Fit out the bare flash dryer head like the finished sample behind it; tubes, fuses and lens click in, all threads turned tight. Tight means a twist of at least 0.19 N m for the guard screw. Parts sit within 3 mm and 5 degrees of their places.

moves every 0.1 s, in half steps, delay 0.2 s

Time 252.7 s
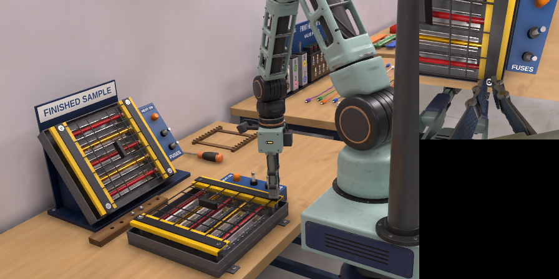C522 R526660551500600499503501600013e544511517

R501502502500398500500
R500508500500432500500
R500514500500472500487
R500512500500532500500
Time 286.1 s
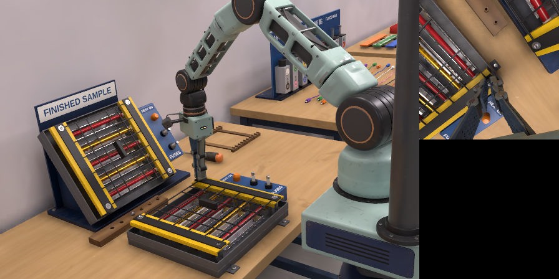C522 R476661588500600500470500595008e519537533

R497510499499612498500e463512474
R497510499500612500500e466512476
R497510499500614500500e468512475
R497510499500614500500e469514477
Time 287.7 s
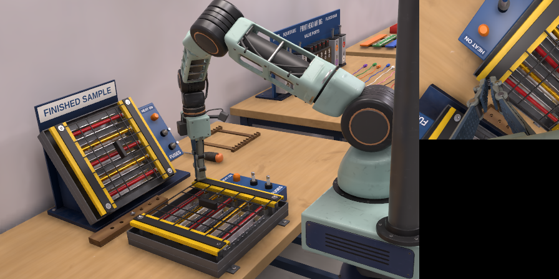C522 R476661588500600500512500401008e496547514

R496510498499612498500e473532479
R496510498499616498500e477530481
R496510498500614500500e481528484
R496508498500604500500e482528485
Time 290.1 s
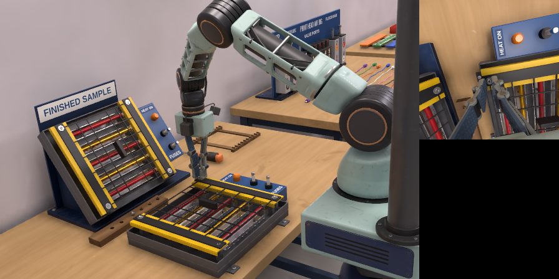C522 R476660588500600500594500465013e503542519

R500500500501392502500
R500500500500390500500
R500500500500394500500
R501500502500394500500
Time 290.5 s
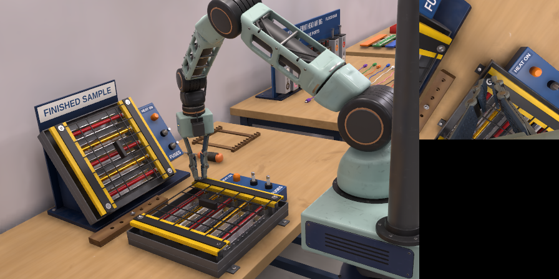C522 R476660588500600500589500545013e509539524

R500500500500394500500e520494518
R498500501500394500500
R500500500500392500500
R501500502500394500500
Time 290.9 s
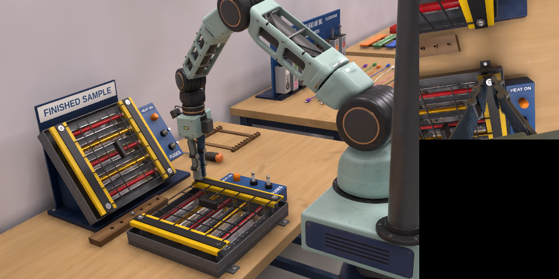C522 R476661588500600500529500596013e514537529

R500500500500394500500
R499500498500390500500
R500500500500392500500
R500502500500396500500
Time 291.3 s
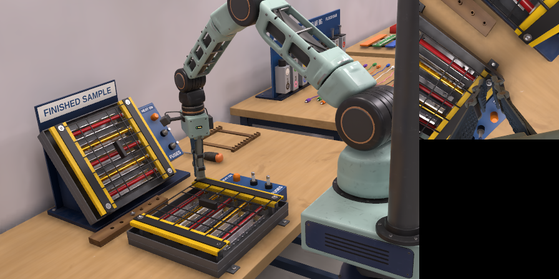C522 R476660588500600500450500587013e520536534

R500502500500394500500
R502502499500398500500
R502508499500430500500
R500514500500472500487e499506506
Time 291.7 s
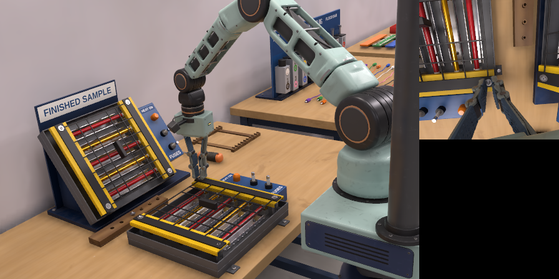C522 R476661588500600500404500527013e526537539

R498510501500532500500e486502492
R498510501500584500500e475502482
R499510498498608501500e472502477
R499510498498614501500
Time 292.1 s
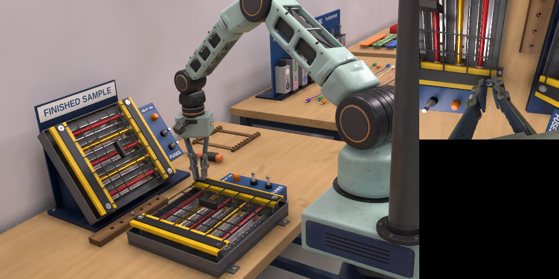C522 R476661588500600500409500541013e524537538

R499510498500612500500
R497510499500612500500
R497510499499614498500
R497510499499614498500
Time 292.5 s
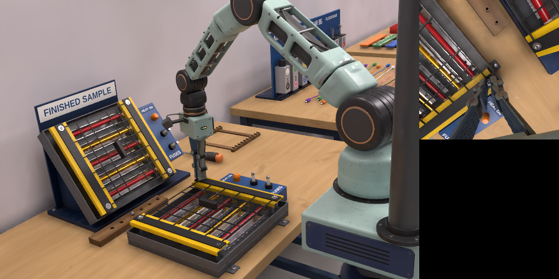C522 R476661588500600500469500595008e518537533

R496510498500614500500
R497510499500612500500
R497510499500614500500
R497510499500614500500
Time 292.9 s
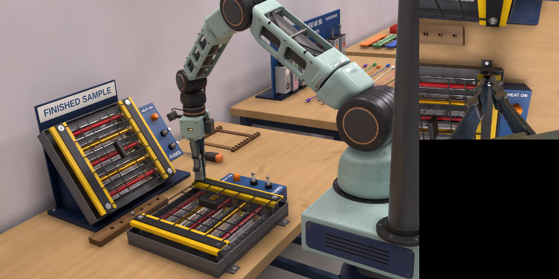C522 R476661588500600500549500587008e512538528

R496510498500614500500e464518475
R496510498498614501500e463520474
R496510498498612501500e467520478
R497510499499614498500
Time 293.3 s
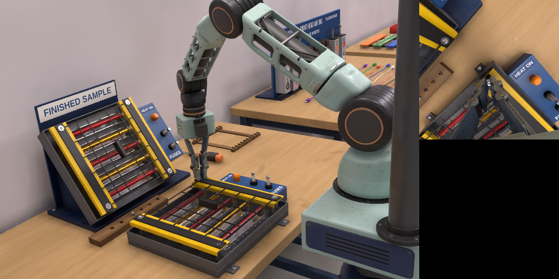C522 R476661588500600500597500523008e506540523

R496510498499616498500
R496510498500612500500
R496510498500614500500
R496510498500612500500
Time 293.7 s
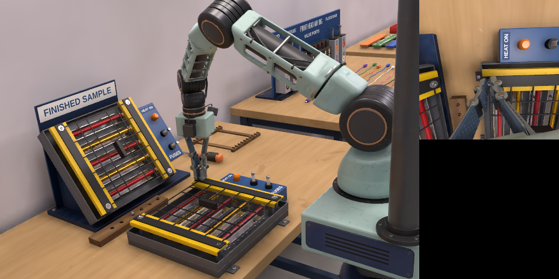C522 R476661588500600500582500443008e501544518

R496510498498612501500
R496510498497612499500
R496510498499614498500e473530479
R496510498499614498500e474530476
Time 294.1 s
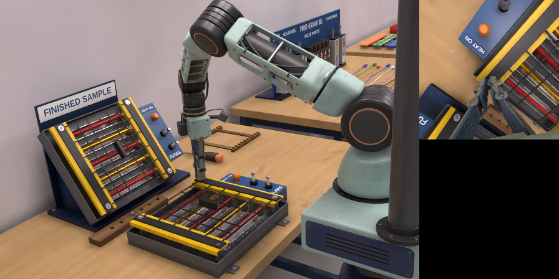C522 R476661588500600500513500401008e496548514

R496510498500614500500e476530480
R496510498500614500500e480526482
R496510498499612498500e481528484
R496510498499604498500e482528485
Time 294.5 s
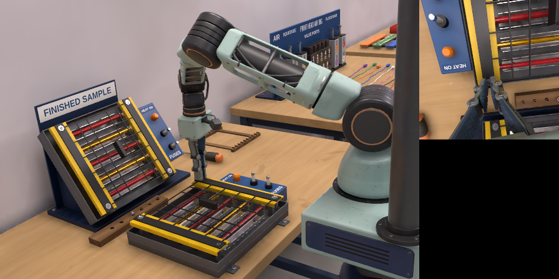C522 R476661588500600501435500424008e492553510

R496510498500568500500e488520491
R496508498500528500500e494510494
Re497506499
hold
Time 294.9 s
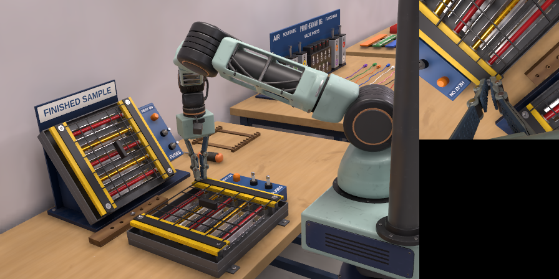C522 R476661588500600501407500463008e490556508

R496508498498500501510
R496500498498494501505
R496494498500482500500
R499494498500448500500
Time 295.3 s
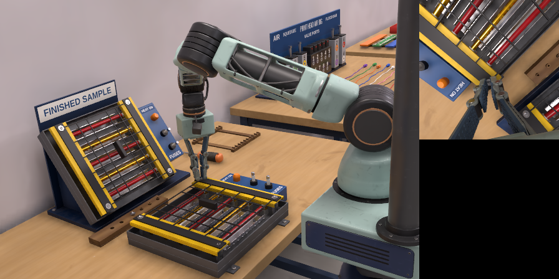C522 R476661588500600500408500462016e490555509

R500494500501416502500
R499496503501402502500e514480510
R498500501500400500500
R497500499500396500500
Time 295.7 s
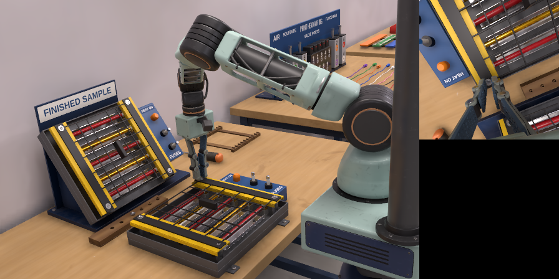C522 R476660588500600500440500420013e492552510

R500500500500400500500
R500500500500400500500
R500500500501398502500
R500500500501398502500e518482515
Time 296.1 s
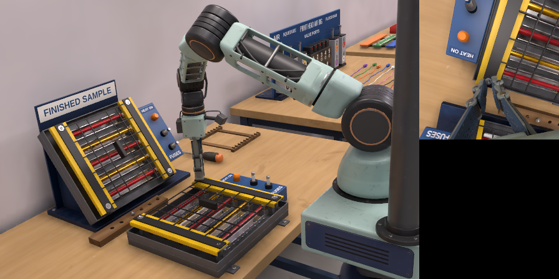C522 R476661588501600500513500401013e496547514

R500500500500396500500
R500500500500396500500
R501500502500398500500
R501500502500400500500
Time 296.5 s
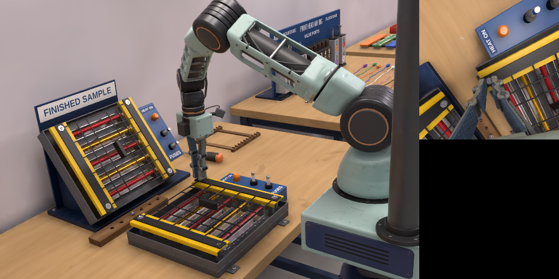C522 R476661588500600500579500439013e500543517

R498500501500396500500
R499500498500398500500e519488516
R500498500500398500500
R500500500500398500500
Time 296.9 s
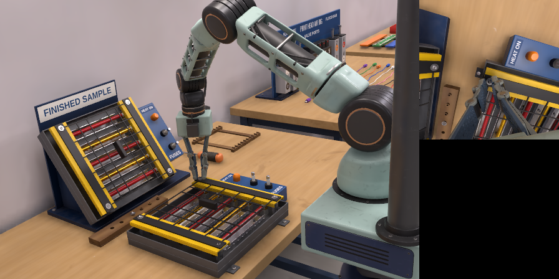C522 R476661588500600500600500510013e505540521

R500500500500396500500
R500500500500398500500
R500500500500398500500
R500500500500398500500
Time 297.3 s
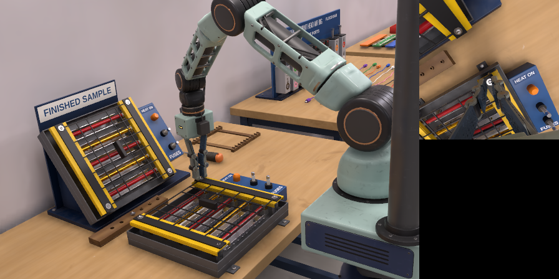C522 R476661588500600500564500577013e511538526

R500502500500404500500
R500508500500432500500
R501514502500472500487
R500510500500532500500e484508493
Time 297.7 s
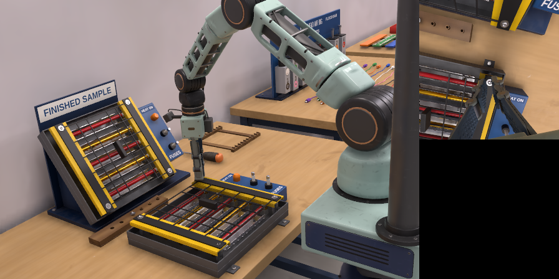C522 R476661588500600500504500600013e515537530

R500510500498582501500e472510482
R501510497498604501500
R501510497500608500500
R501510497499606498500
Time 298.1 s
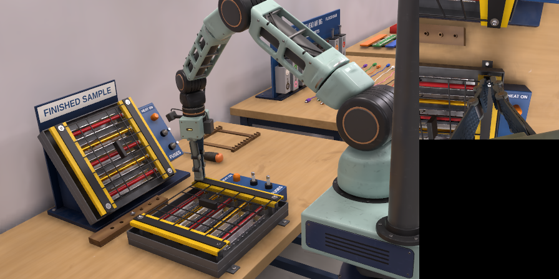C522 R476662588499600500548500588008e512538527

R500510496499610498500
R500510496497608499500
R498510497497608499500
R497510495497608499500
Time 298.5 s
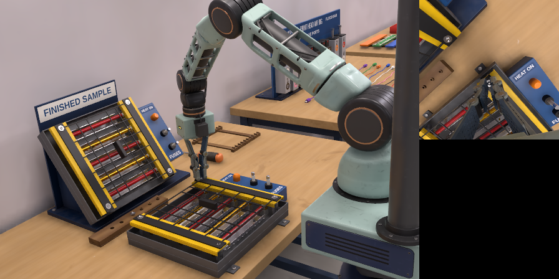C522 R476661589500600501596500529008e506540523

R497510495500608500500
R497510495500608500500
R495510496497610499500e468526475
R495510496497608499500
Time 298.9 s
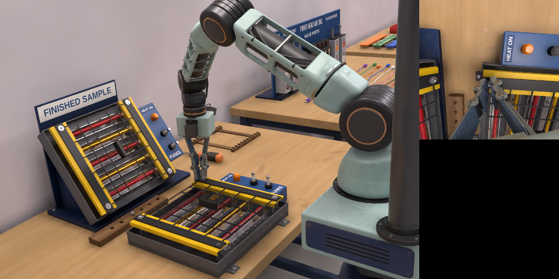C522 R477661589500600501582500442008e502543519

R494510494499606498500
R495510496500610500500
R493510497500608500500
R493510497500608500500
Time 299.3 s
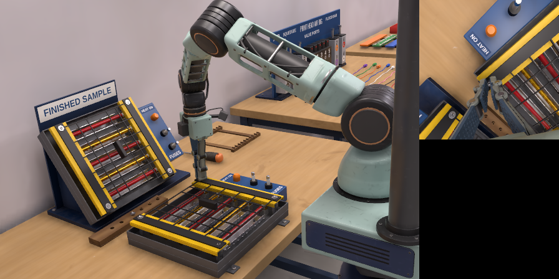C522 R477661588500600500527500404008e496547515

R493510497500610500500
R494510499500608500500e478530483
R493510500498608501500e478532483
R493510500500610500500
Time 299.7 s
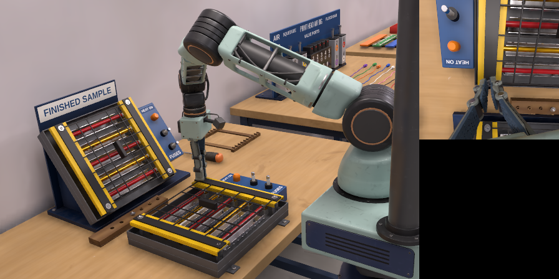C522 R477661588500600500450500413008e492552511

R494510499500602500500
R497510499500564500500
hold
R496510498
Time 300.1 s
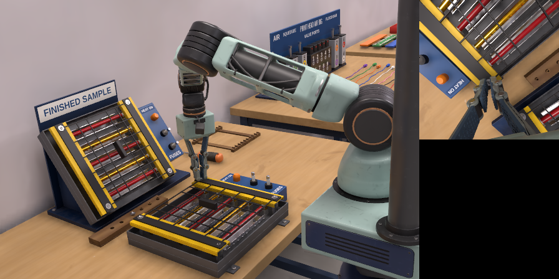C522 R476661588500600501408500462008e489556508

hold
R496508498498504501510
R496504498498502501504
R496498498
R499490498500502500500
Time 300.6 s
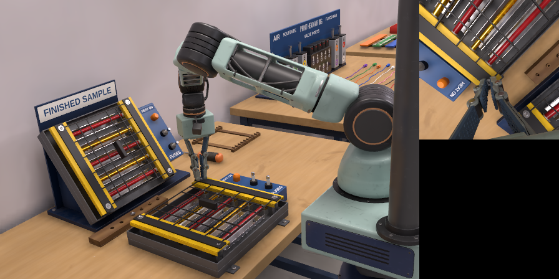C522 R476661588500600500407500464011e490556509

R500482500
R500476500
R500474500500494500500
R500482500500456500500
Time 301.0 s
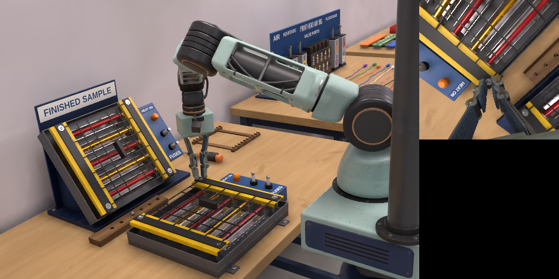C522 R476659588500600500407500464012e490554508

R500494500500418500500e511484507
R498500501500400500500
R498500501500396500500
R500498500500396500500
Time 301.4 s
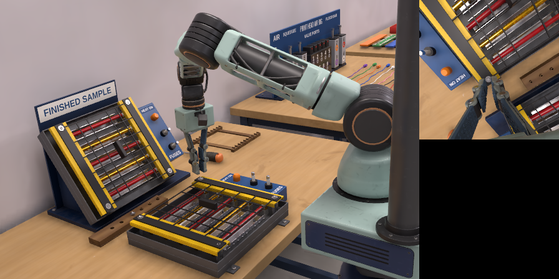C522 R476656588500600500429500430012e492550509

R500498500501396502500
R500500500501396502500e516482511
R500500500500396500500
R499500498500396500500
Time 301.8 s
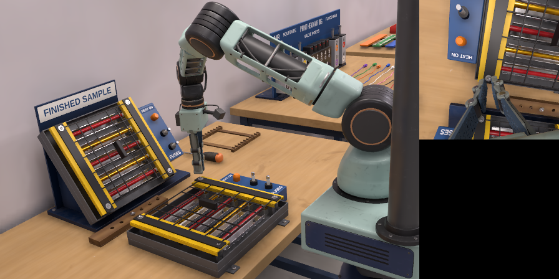C522 R476656588500600500500500400012e497545512

R500498500500396500500
R500498500500398500500
R500498500501396502500
R500500500501394502500
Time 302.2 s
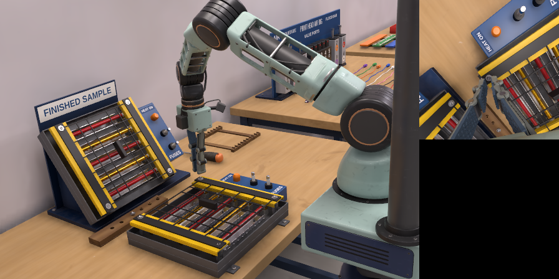C522 R476655588500600500570500429012e501541516

R500498500500404500500
R500498500500440500500
R500500500500478500500
hold
